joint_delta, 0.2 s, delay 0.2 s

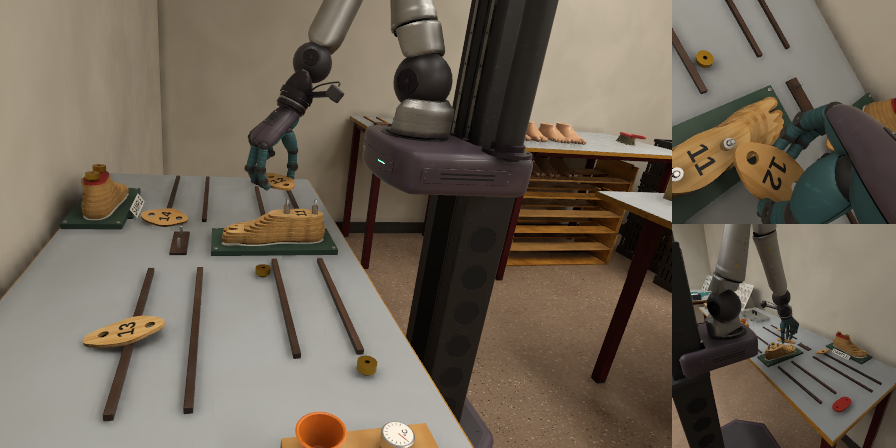R joints 56 21 49 143 7 0 -48, 343 1 122, -14 -11 -98, 88 45 -17, 47, tips 15 14 124, 24 76 125, 6 76 125, -10 42 56, -22 42 51. Torso joints 696. Base. Camera 458 899 378, -25 -90 -35, -97 23 10

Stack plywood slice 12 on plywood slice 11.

R623581680449345725301485t501519497i499491499m500490498r500500500l501499501
